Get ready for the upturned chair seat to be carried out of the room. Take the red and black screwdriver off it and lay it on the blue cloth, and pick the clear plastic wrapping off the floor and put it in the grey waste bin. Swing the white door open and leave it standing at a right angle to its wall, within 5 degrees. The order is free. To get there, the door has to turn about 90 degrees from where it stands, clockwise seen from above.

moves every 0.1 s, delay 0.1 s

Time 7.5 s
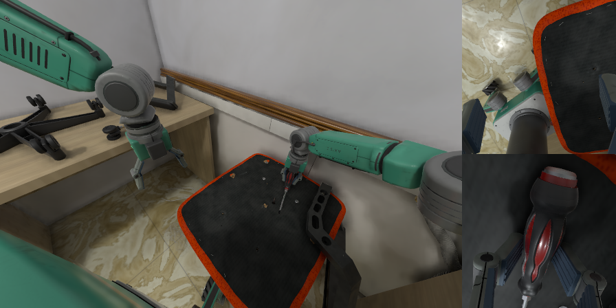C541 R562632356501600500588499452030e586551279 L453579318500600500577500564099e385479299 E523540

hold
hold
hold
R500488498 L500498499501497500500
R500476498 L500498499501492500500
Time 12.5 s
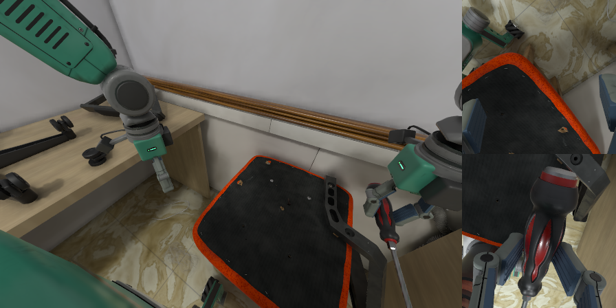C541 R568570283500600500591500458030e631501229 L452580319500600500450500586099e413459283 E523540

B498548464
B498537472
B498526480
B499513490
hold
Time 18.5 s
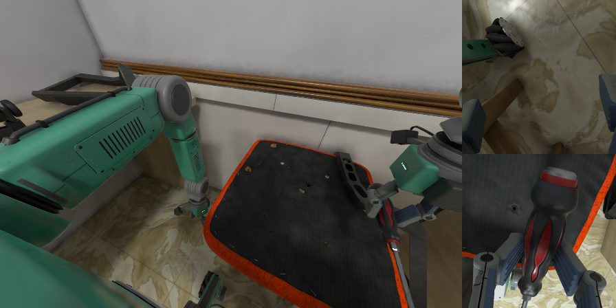C541 R568570283500600500591500458030e631501228 L462677328494597476436515575099e459539337 E523540

L474556488507504499500
L473552488508504498500
L474547486508504498500
L474542485507505498500e491545490
L476536484507505498500e493540488
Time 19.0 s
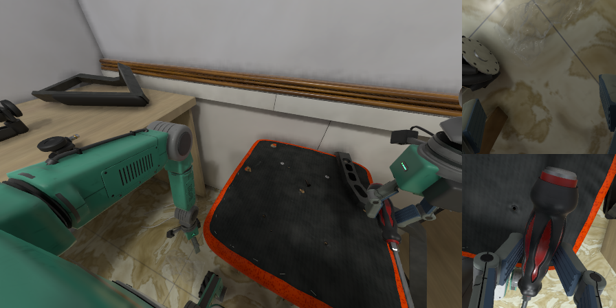C541 R568570283500600500591500458030e632502228 L448708321496599489442507581099e454572334 E523540

L478531484506504498500
L480526485505503498500
L483523486504503498500
L487518487504503498500e495522490
L489513488503503499500
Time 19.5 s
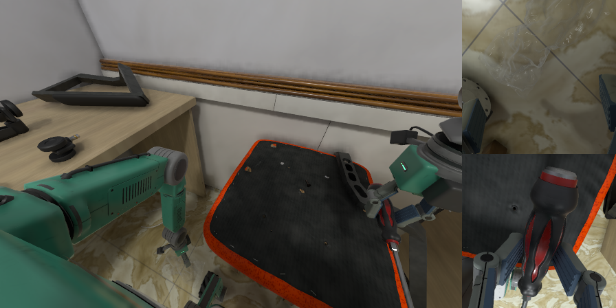C541 R568570283500600500591500458030e632502229 L438722314499600497447502585099e449585330 E523540

L492509491502502499500
L494505495
L497502497
hold
hold
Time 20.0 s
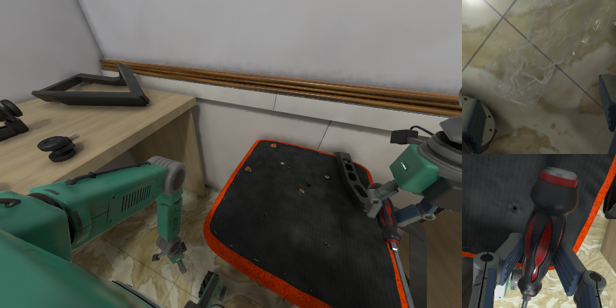C541 R568570283500600500591500458030e632501229 L434727311500600500450500586099e447590327 E523540

hold
hold
hold
L499499501
hold
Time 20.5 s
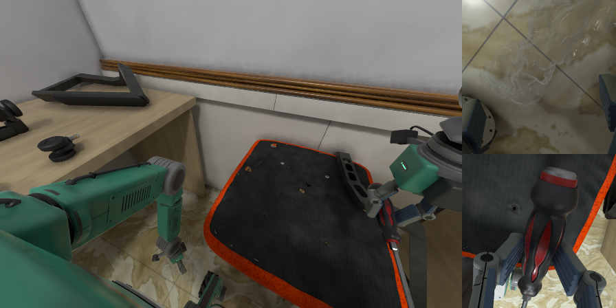C541 R568570283500600500591500458030e632502229 L434727311500600500450500586099e447590327 E523540

hold
hold
L500508500
L501518500e490517491
L501531499e482528484
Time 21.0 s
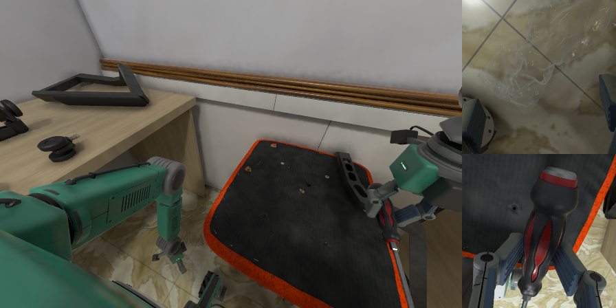C541 R568570283500600500591500458030e632502229 L434728311500600500450500586099e447591327 E523540

L501538500
L500539499501500500500
L500534500
L501527500
L500521500
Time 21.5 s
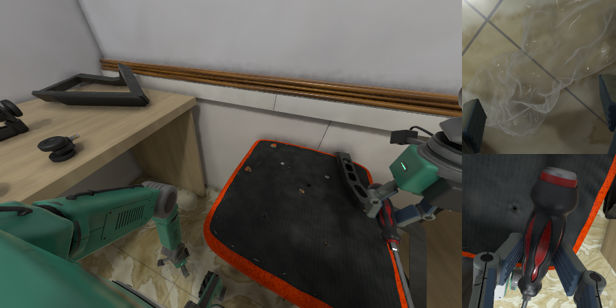C541 R568570283500600500591500458030e632502229 L434746311500600500450500586099e439608316 E523540

L501515500
L500510500
L500505500
hold
hold
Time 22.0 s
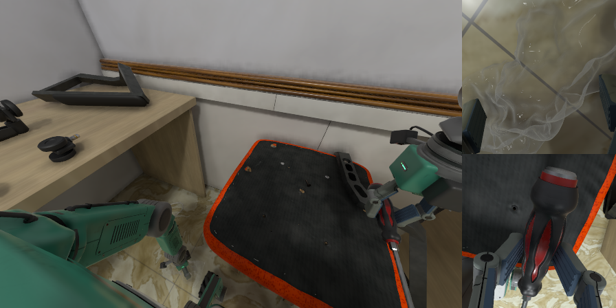C541 R568570283500600500591500458030e632502229 L434755311500600500449500586099e435616307 E523540

L500498500500500499460
L500498500500500500460
L499498500500500500460
L501499500500500500460
L500499500500500500490
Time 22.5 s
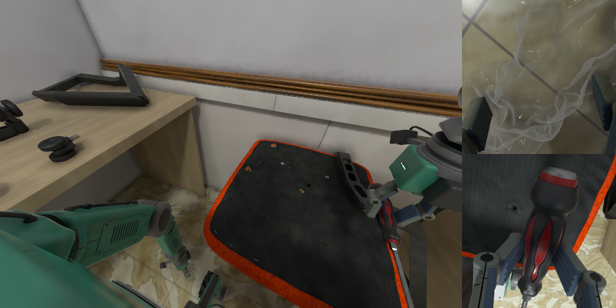C541 R568570283500600500591500458030e632502229 L434754311500600500449500586067e435615307 E523540

L501499499500500500490
L500498499500500500490
L500498500501500500490
L500498500501500500460
L500499500500500500490
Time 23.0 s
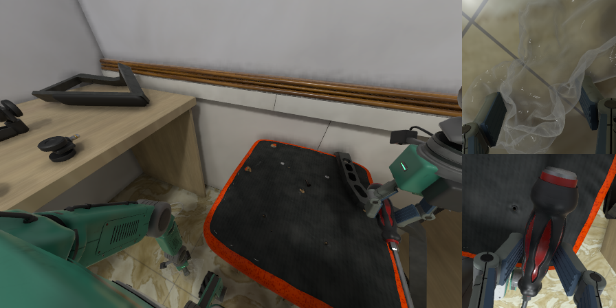C541 R568570283500600500591500458030e632502229 L434754311500600500449500586059e435615307 E523540

L500499500500500500490
L499499500500500500490
L500498500500500500490
L500498501500500500490
L500499500500500500466
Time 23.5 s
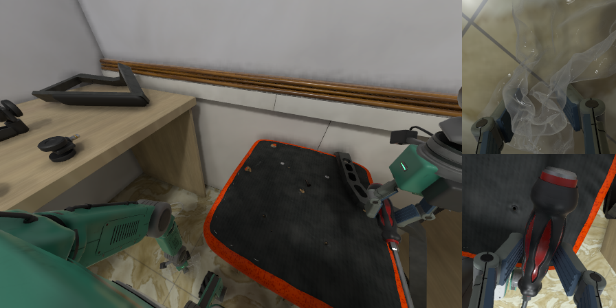C541 R568570283500600500591500458030e632502229 L434754311500600500450500586048e435615307 E523540

L500499500
hold
hold
hold
hold
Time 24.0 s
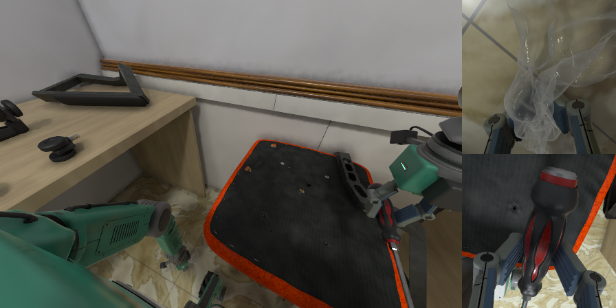C541 R568570283500600500591500458030e632502229 L434754311500600500449500586003e435615307 E523540

hold
hold
L500488499
L500475499
L500459501
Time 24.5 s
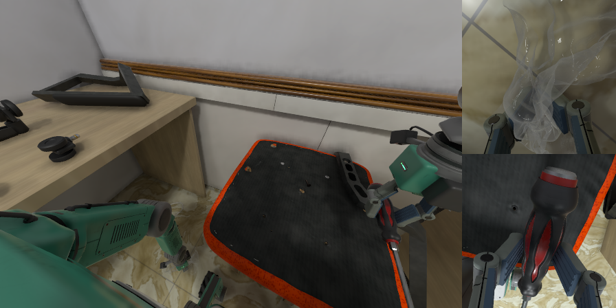C541 R568570283500600500591500458030e632502229 L434752311500600500449500586003e437611312 E523540

L499449500e516455540
L499442500e515449539
L500442500e513451533
L502443501e512451528
L504443501e513452523
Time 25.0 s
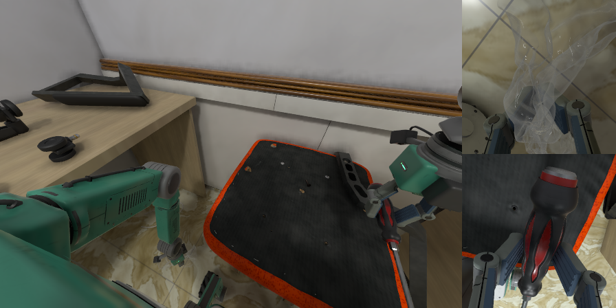C541 R568570283500600500591500458030e632502229 L434726311500600501449499586003e445587330 E523540

L506443502e512450520
L507443503e511449517
L509444504e511450513
L511444504e512448510
L512444504e511446507
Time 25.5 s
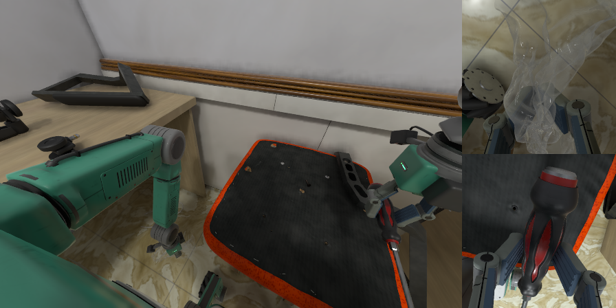C541 R568570283500600500591500458030e632502229 L437700312500600501449500586003e450566337 E523540

L512445504e510447503
Re499499501 L511444505e509443500
L511444505e507442497
L512444504e507441493
L512446504e507442489
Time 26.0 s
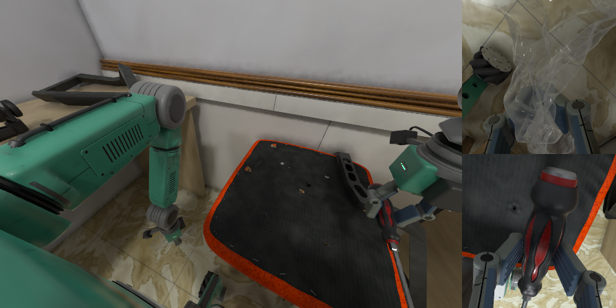C541 R568570283500600500591500458030e631501229 L443672314500600500449500586003e455537338 E523540

L509456503e504452489
L507467503e501465490
L504482502e500481494
Le500494498
hold
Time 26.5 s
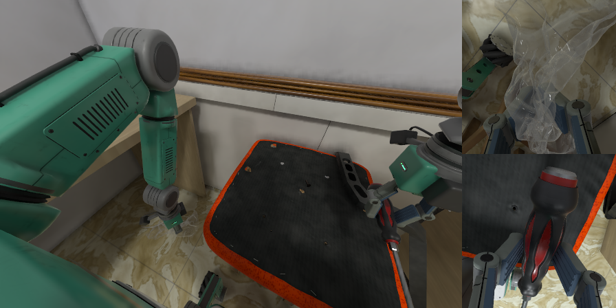C541 R568570283500600500591500458030e631501229 L447652316500600500449500586003e456516334 E523540

L500499500
hold
hold
B497501500
B493501500
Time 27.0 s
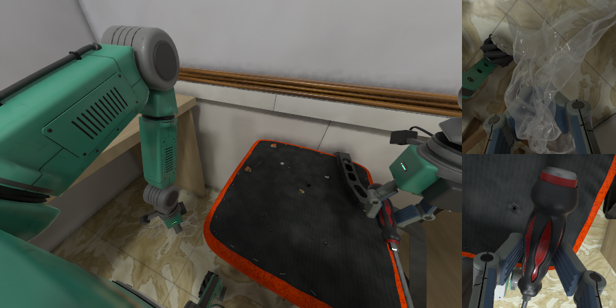C541 R568570283500600500591500458030e631501229 L447652316500600500450500586003e456516334 E523540

B487500500
B481500500
B475500500
B469500500
B464500500
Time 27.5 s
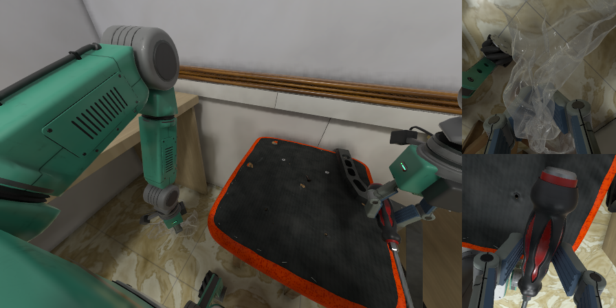C541 R568570283500600500591500458030e631501227 L447652316500600500450500586003e455516332 E523540

B460500500
B455500500
B450500500
B445500500
B441500499
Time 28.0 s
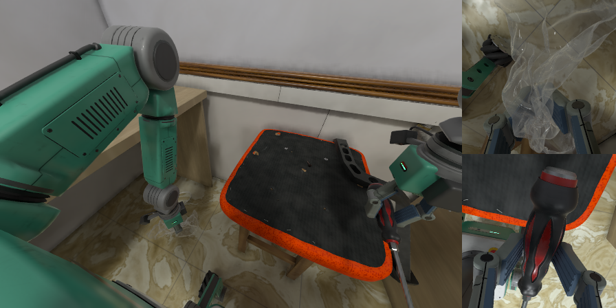C541 R568570283500600500591500458030e630501226 L447652316500600500450500586003e455516331 E523540

B438501499
B435501500
B431500500
B428500500
B427500500
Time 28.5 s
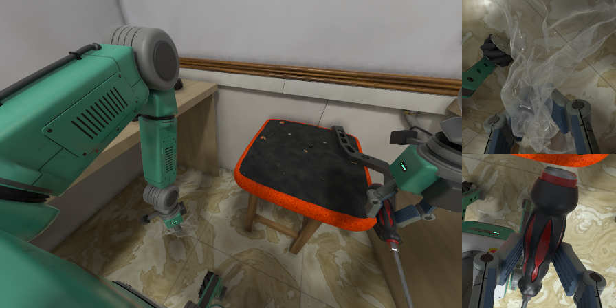C541 R568570283500600500591500458030e630501225 L447652316500600500450500586003e455516330 E523540

B424500500
B423500500
B422501499
B421501499
B420501500
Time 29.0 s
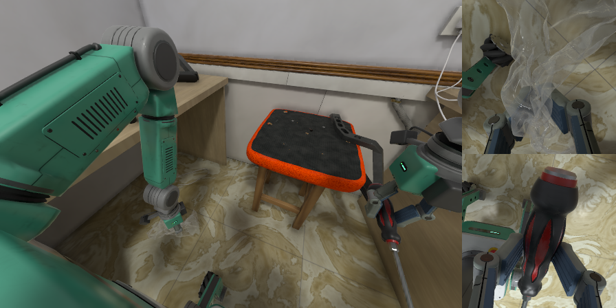C541 R568570283500600500591500458030e631501229 L447652316500600500450500586003e456516334 E523540

B421500500
B421500500
B423500500
B424500500
B425500499
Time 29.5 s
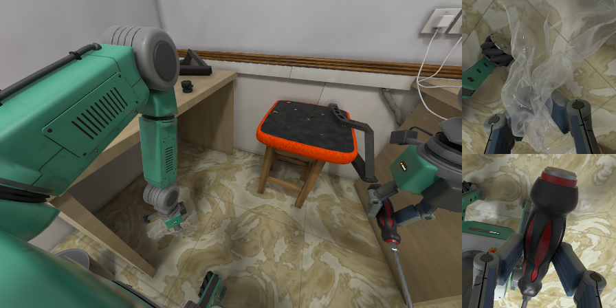C541 R568570283500600500591500458030e630501225 L447652316500600500450500586003e455516330 E523540

B427500499
B431500500
B434501500
B436501500
B440500500
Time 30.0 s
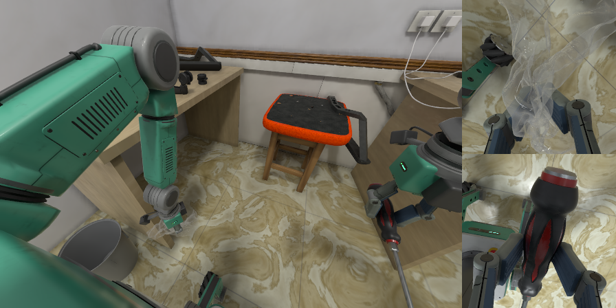C541 R568570283500600500591500458030e630501226 L447652316500600500450500586003e455516331 E523540

B444500500
B449500500
B453500500
B458500500
B463500500
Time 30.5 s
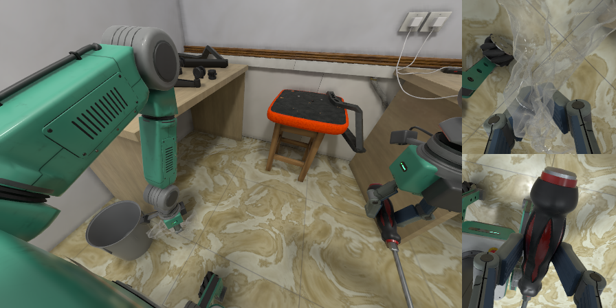C541 R568570283500600500591500458030e631501227 L447652316500600500450500586003e455516332 E523540

B469500500
B474500500
B479500499
B484500499
B490500500
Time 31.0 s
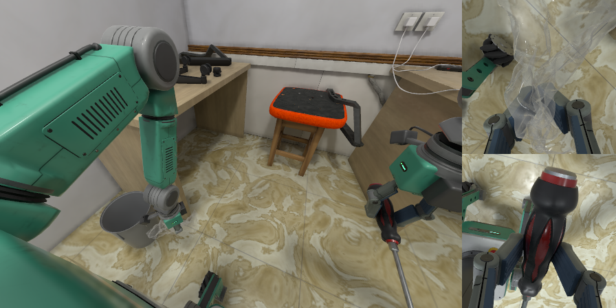C541 R568570283500600500591500458030e632501229 L447652316500600500450500586003e456516334 E523540

hold
hold
hold
hold
hold
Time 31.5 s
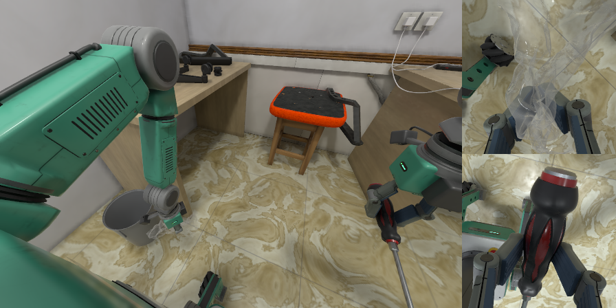C541 R568570283500600500591500458030e631501229 L447652316500600500450500586003e456516334 E523540

L489499504501500500500
L477498510502500501500
L462498517503500502500
L452498521504500502500
L446499523504500502500e459500507
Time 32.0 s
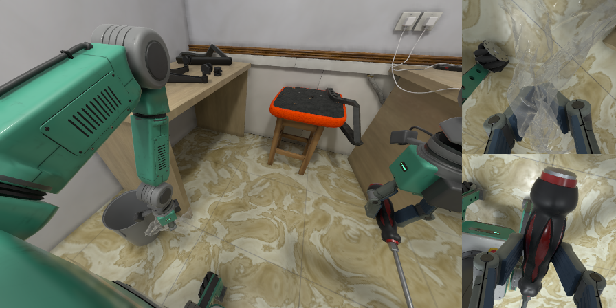C541 R568570283500600500591500458030e631501229 L439652320499600502450497586003e449516336 E523540

L446499524504500503500
L447498524504500503500
L447498524504500503500
L446498524504500503500
L446498524504500503500e462501497
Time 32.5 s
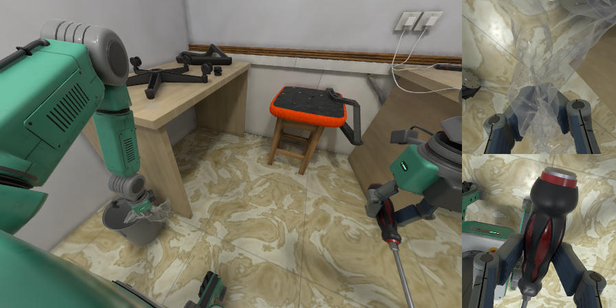C541 R568570283500600500591500458030e632501228 L409652334494599510450489586003e422514338 E523540

L447497523505500503500e462501495
L447497523505500503500e461502493
L447498524504500503500
L447499524504500503500
L448503524505500504500
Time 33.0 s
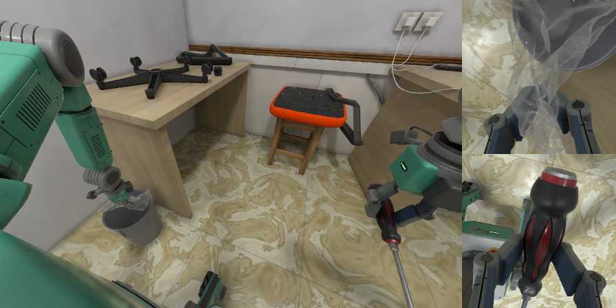C541 R568570283500600500591500458030e632501228 L385652346491598516451481585003e405515335 E523540

L451511522505500504500
L461526519
L473540515502500501500
L485550511
L493555507
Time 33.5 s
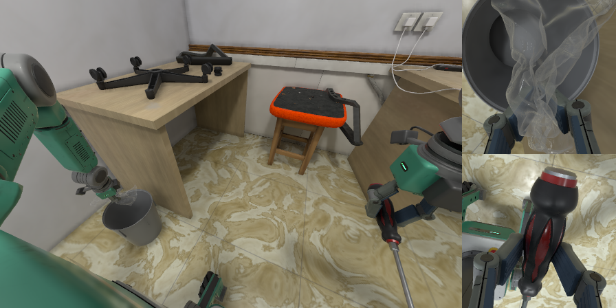C541 R568570283500600500591500458030e632501228 L362665358487597522452474584003e386533332 E523540

L498556505
L499557505
L499557505
L499555504
L500545503
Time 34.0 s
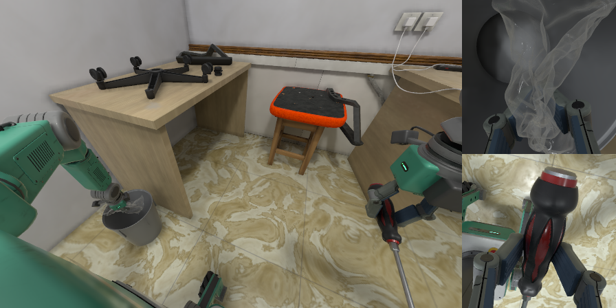C541 R568570283500600500591500458030e632501228 L360692361486597522452474584003e384558330 E523540

L500533502501500499540
L501516501501500499540
L500504499500500500540
L502498500500500500540
L502498499500500500540
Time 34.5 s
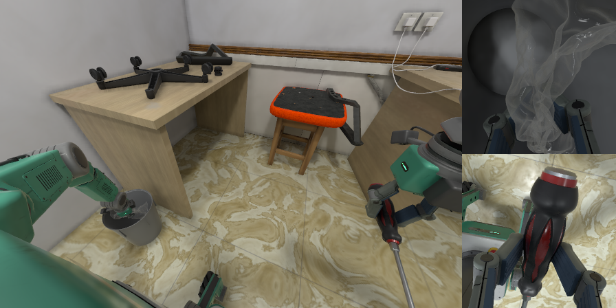C541 R568570283500600500591500458030e632501228 L359707362486597522452474584004e383574324 E523540

L501498499500500500540
L501498499500500500540
L501498500501500500538
hold
L501498499500500500500
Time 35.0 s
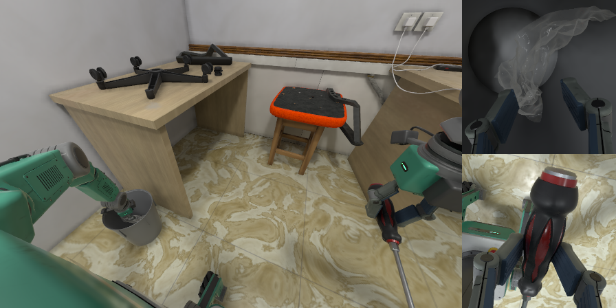C541 R568570283500600500591500458030e632501228 L359707362486596522451474583059e383575324 E523540

hold
hold
L500497500
hold
hold
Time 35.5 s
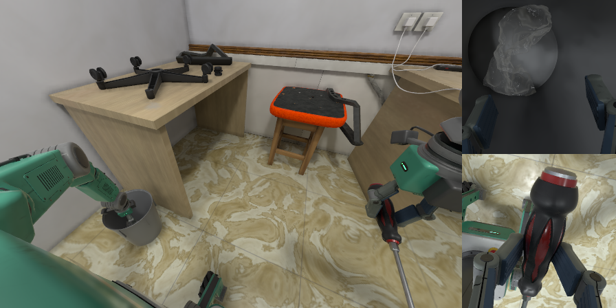C541 R568570283500600500591500458030e632501228 L360707362486597522451474583081e383575324 E523540

hold
hold
hold
L501497498
hold
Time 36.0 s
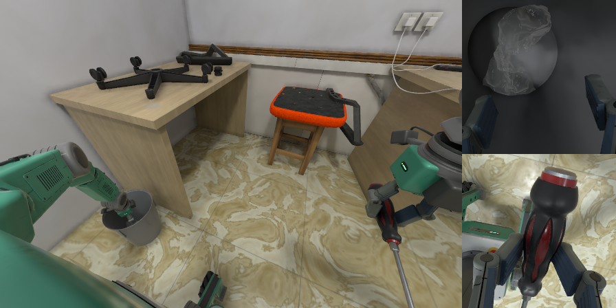C541 R568570283500600500591500458030e632501228 L360707362486597522451474583081e383575324 E523540

hold
hold
L501487499
L502473497
L503456496
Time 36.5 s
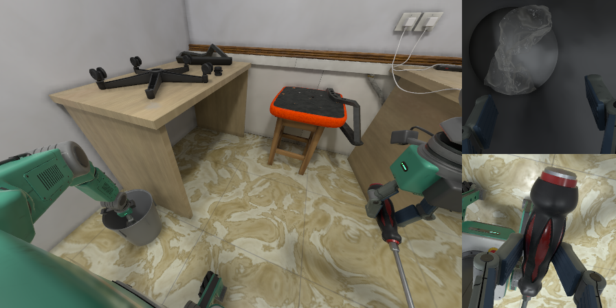C541 R568570283500600500591500458030e632501228 L360705361486597522451474584081e383573325 E523540

L503447494
L503441494
L503441493
L504441494
L506442493
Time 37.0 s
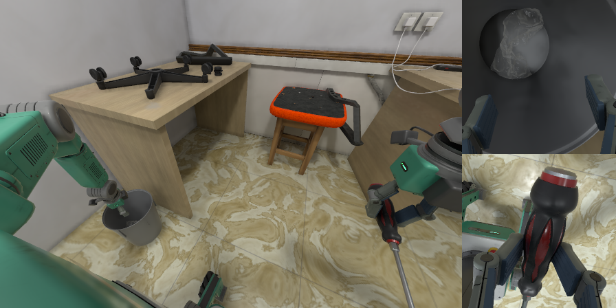C541 R568570283500600500591500458030e632501228 L361677358487597522451474583081e384539331 E523540

L512444491e515447501
L520449486
L532460481498504500500
L542472476495507499500
L549485474494508498500
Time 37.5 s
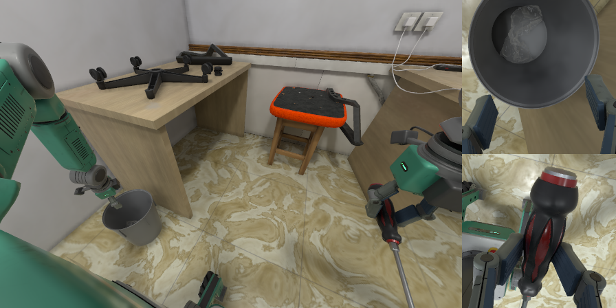C541 R568570283500600500591500458030e632501228 L369655353487597522453474584081e392519331 E523540

L551493474495508498500
L552498473495508498500
L552498473495508498500e545500512
L552498473495507498500
L552498473495507498500
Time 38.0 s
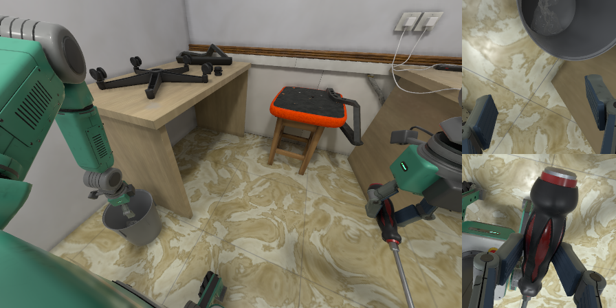C541 R568570283500600500591500458030e632501228 L394651339492599515464484592081e412513336 E523540

L552498473495507498500
L552497474496507498500
L552497473496507498500
L551498473495507498500e547502497
L551498473495507498500e548502494
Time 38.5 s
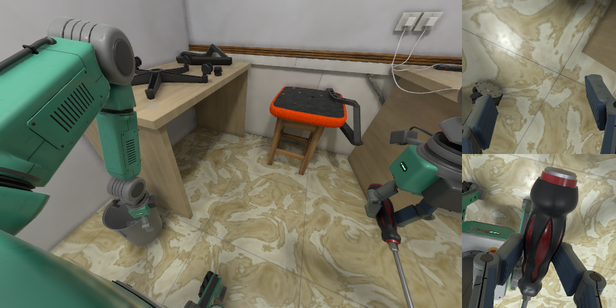C541 R568570283500600500591500458030e632501228 L420650325496600508476492597081e435514338 E523540

L550498474495507498500e545501492
L541498478496506498500e535500492
L530498484497505498500e524500493
L516498491
hold
